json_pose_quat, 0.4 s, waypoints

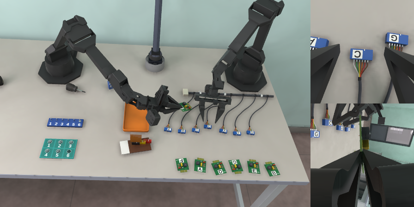R 401 89 147, -5 95 -30, -16 29 95, 0. L 377 232 45, 60 -6 -80, -10 -100 0, 50. Camera 1088 -57 967, -65 5 -76, 0 100 6
{"right": {"position": [0.401, 0.089, 0.147], "rotation": [0.029, -0.077, 0.801, 0.592], "gripper": 0.000}, "left": {"position": [0.377, 0.232, 0.045], "rotation": [0.018, 0.947, -0.047, 0.319], "gripper": 0.050}}

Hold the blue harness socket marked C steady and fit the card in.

{"right": {"rotation": [0.029, -0.077, 0.801, 0.593]}, "left": {"position": [0.376, 0.232, 0.043], "rotation": [0.007, 0.948, -0.035, 0.317]}}
